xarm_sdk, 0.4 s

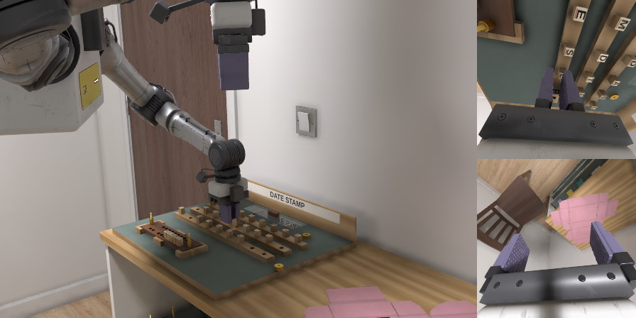R 365 -367 1401, 0 0 -100, 0 100 0, 94. L 365 279 943, 0 0 -100, 83 55 0, 13. Base. Camera 332 -1241 1513, 4 96 -26, 100 -5 -4
right.set_servo_cartesian([364.7, -367.2, 1400.6, 179.9, 0.0, 180.0])
right.set_gripper_position(850)
left.set_servo_cartesian([365.4, 278.8, 943.5, 179.8, 0.1, 123.6])
left.set_gripper_position(118)
base.move(0.0, 0.0, 0.0)

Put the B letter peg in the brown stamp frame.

right.set_servo_cartesian([364.6, -367.2, 1400.5, 180.0, 0.0, 180.0])
left.set_servo_cartesian([275.8, 316.8, 942.5, 180.0, 0.0, 123.6])
left.set_gripper_position(0)
base.move(0.0, -0.1, 0.0)
